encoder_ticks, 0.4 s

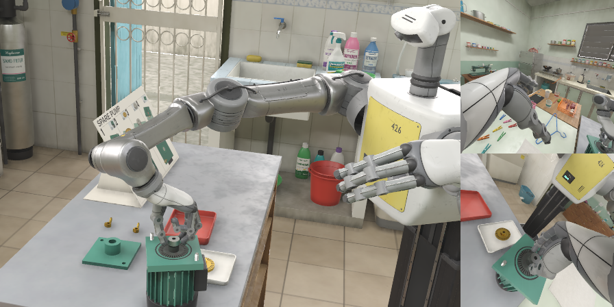R joints 93 14 -99 32 -49 110 31, 630 9 178, 1 -1 -100, -100 -6 -1, 27, tips 15 29 135, 26 72 136, 6 72 135, -11 44 71. L joints 13 63 56 122 -96 90 -124, 434 415 489, 53 -58 -62, -84 -43 -32, 104, tips 9 10 133, 25 -112 135, 7 -113 135, -11 -113 131. Torso joints 734. Base. Camera 855 1054 818, -29 -88 -38, -96 29 6
3106,2205,922,2411,1495,3298,2399,27,15,29,135,26,72,136,6,72,135,-11,44,71,2196,2770,2688,3441,953,3074,633,104,9,10,133,25,-112,135,7,-113,135,-11,-113,131,734,0,0,2048

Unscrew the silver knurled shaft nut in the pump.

3068,2317,973,2558,1590,3109,2743,27,15,29,135,26,72,136,6,72,135,-11,44,71,2194,2767,2690,3439,953,3074,629,104,9,10,133,25,-112,135,7,-113,135,-11,-113,131,734,0,0,2048
